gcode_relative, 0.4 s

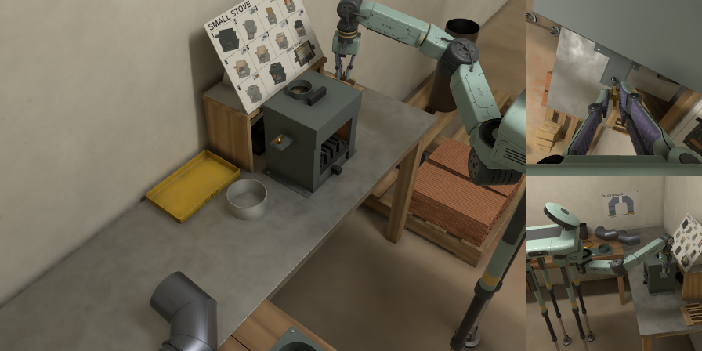R 804 -141 269, 0 0 -100, 91 41 0, 15. Base. Camera 20 1135 1266, 48 -52 -71, -76 -65 -4

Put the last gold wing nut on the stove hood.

G91 G1 X-5.9 Y7.8 Z-12.8 A0.5 B0.5 C0.0 S9.3
